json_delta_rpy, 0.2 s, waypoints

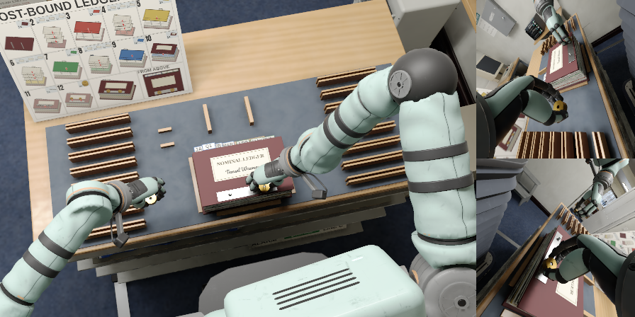R 328 -39 98, 0 0 -100, 12 99 0, 18, tips 14 24 104, 20 56 105, 5 53 105. L 344 215 124, 0 0 -100, -50 87 0, 17, tips 13 -23 104, 20 -52 105, 5 -54 105. Base. Camera 57 90 1132, 32 -8 -95, -21 -98 1

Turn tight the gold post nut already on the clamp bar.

{"right": {"position": {"x": -0.7, "y": 0.3, "z": 0.3}, "rotation": {"roll": -0.2, "pitch": 0.0, "yaw": 0.1}, "grip": 0.24, "thumb": {"thumb_x": 0.1, "thumb_y": -1.3, "thumb_z": -0.2}, "index": {"index_x": 0.0, "index_y": 0.0, "index_z": -1.0}, "middle": {"middle_x": 0.0, "middle_y": 1.0, "middle_z": 0.0}}, "left": {"position": {"x": -0.4, "y": 0.6, "z": 0.1}, "grip": 0.02, "thumb": {"thumb_x": 0.5, "thumb_y": -10.0, "thumb_z": -2.4}, "index": {"index_x": -0.6, "index_y": 3.1, "index_z": -1.0}, "middle": {"middle_x": 0.0, "middle_y": 5.5, "middle_z": -2.2}}, "base": {"forward": 0.1, "left": 0.0, "turn_left": 0.0}}
